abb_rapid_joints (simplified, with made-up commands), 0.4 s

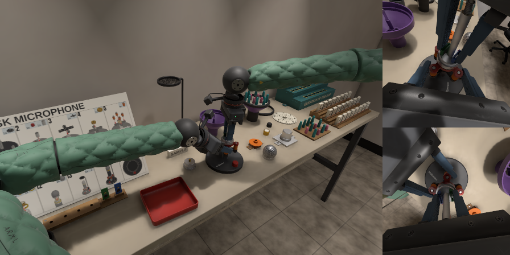R joints 116 36 -110 111 -72 79 169, 707 -87 129, 0 0 -100, 99 -17 0, 30. L joints 95 42 -98 120 79 -30 13, 699 -64 89, 26 -78 -57, -95 -32 0, 66. Torso joints 464. Camera 104 273 587, 80 -28 -54, -31 -95 4
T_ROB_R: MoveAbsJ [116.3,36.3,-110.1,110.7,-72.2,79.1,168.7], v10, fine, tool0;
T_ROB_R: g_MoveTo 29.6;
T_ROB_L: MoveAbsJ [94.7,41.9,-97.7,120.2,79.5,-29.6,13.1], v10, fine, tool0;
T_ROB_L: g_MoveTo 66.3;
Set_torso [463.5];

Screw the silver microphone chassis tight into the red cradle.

T_ROB_R: g_MoveTo 43.7;
T_ROB_L: MoveAbsJ [94.7,41.9,-97.7,120.3,79.4,-29.8,13.2], v10, fine, tool0;
T_ROB_L: g_MoveTo 56.4;
